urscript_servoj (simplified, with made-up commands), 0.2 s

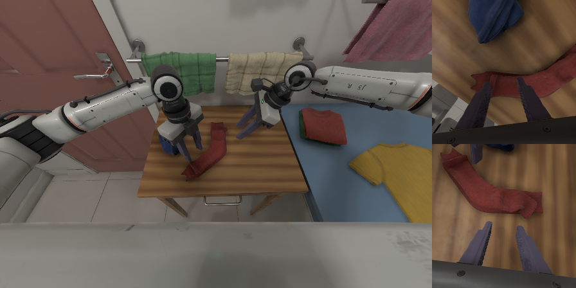R joints 87 43 -98 97 -79 57 -37, 496 -94 898, 7 44 -89, 100 -7 4, 46. L joints 67 30 -72 105 79 -97 125, 405 80 886, -9 -11 -99, 81 -58 -1, 49. Torso joints 373. Base. Head 0 56. Camera 141 0 1330, 56 0 -83, 0 -100 0
right: servoj([1.5223, 0.7432, -1.7178, 1.6879, -1.3852, 0.9914, -0.6515])
right: rq_move(164)
left: servoj([1.1663, 0.5203, -1.2547, 1.8248, 1.3782, -1.6848, 2.1876])
left: rq_move(157)
set_torso([0.373])
set_base([0.000, 0.000, 0.0000])
set_head([-0.0001, 0.9779])

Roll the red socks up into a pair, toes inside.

right: servoj([1.4562, 0.8879, -1.6796, 1.7844, -1.3353, 0.8987, -0.7281])
left: servoj([1.1802, 0.4750, -1.2534, 1.7508, 1.3533, -1.6895, 2.2610])
set_base([0.000, 0.000, 0.0001])
set_head([-0.0015, 0.9752])
